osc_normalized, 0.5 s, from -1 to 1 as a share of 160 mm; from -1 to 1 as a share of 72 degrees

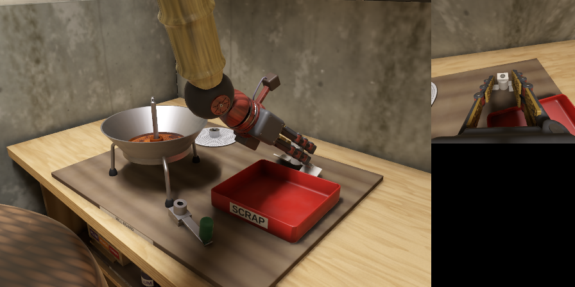R 704 -173 66, 70 -41 -59, -51 -86 -1, 44. Camera -39 -300 405, 84 35 -40, 38 -93 -2

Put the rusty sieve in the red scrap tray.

[-0.271, 0.205, 0.336, 0.004, 0.006, 0.007, 0.34]
